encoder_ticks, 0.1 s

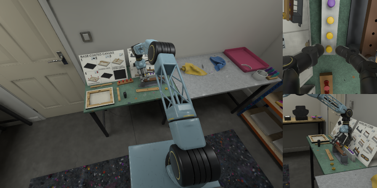R joints -1 71 13 54 -25 63 -167, 924 52 82, -7 -18 -98, -99 -8 9, 21, tips 0 -23 176, 30 125 157, 0 21 178, -30 125 157. Torso joints 607. Camera 14 193 954, 60 -8 -80, -14 -99 0
2040,2855,2198,2664,1763,2766,153,21,0,-23,176,30,125,157,0,21,178,-30,125,157,607

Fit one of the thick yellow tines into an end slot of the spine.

2040,2856,2198,2667,1762,2761,154,21,0,-23,176,30,125,156,0,21,178,-30,124,156,607
